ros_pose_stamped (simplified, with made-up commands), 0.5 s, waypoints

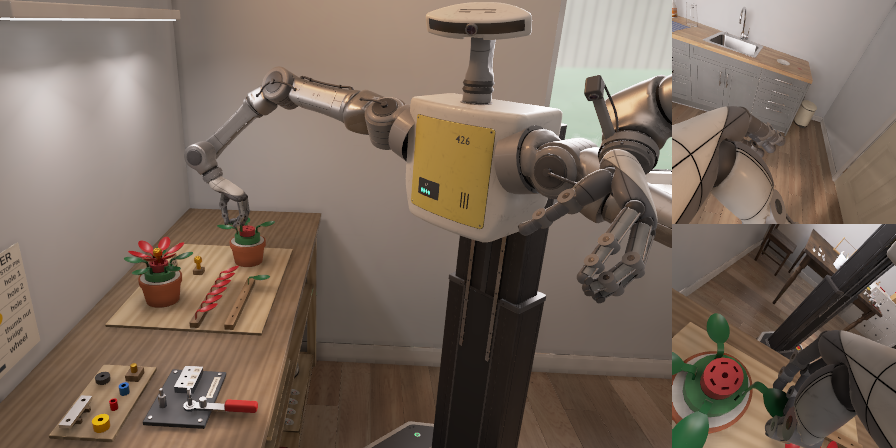R 309 -700 182, 7 -1 -100, -66 75 -5, 17, tips 15 28 135, 26 75 136, 6 48 125, -11 66 132. L 457 450 548, 68 -37 -63, -37 -92 13, 104, tips 9 10 133, 25 -112 135, 6 -113 135, -11 -113 131. Base. Camera 986 729 785, -56 -74 -37, -80 60 2
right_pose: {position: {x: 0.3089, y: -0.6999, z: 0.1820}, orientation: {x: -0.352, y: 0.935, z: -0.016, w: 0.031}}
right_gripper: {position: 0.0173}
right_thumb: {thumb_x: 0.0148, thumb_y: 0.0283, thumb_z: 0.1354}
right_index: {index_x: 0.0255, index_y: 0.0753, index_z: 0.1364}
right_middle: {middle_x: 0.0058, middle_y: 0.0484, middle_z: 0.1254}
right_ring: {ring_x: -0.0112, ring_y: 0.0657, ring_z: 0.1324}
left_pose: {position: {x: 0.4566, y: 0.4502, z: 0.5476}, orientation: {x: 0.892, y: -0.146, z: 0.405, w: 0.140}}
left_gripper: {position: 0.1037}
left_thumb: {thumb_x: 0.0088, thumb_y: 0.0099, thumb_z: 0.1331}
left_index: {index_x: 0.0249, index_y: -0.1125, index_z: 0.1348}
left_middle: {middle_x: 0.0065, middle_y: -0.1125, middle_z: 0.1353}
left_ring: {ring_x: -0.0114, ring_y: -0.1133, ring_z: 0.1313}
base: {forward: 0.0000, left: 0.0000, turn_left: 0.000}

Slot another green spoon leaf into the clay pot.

right_pose: {position: {x: 0.3082, y: -0.6992, z: 0.1585}, orientation: {x: -0.352, y: 0.935, z: -0.022, w: 0.032}}
right_gripper: {position: 0.0022}
right_thumb: {thumb_x: 0.0158, thumb_y: 0.0311, thumb_z: 0.1347}
right_index: {index_x: 0.0253, index_y: 0.0734, index_z: 0.1361}
right_middle: {middle_x: 0.0061, middle_y: 0.0481, middle_z: 0.1252}
right_ring: {ring_x: -0.0109, ring_y: 0.0648, ring_z: 0.1318}
left_pose: {position: {x: 0.4566, y: 0.4499, z: 0.5477}, orientation: {x: 0.892, y: -0.146, z: 0.405, w: 0.140}}
base: {forward: -0.0001, left: 0.0001, turn_left: 0.000}
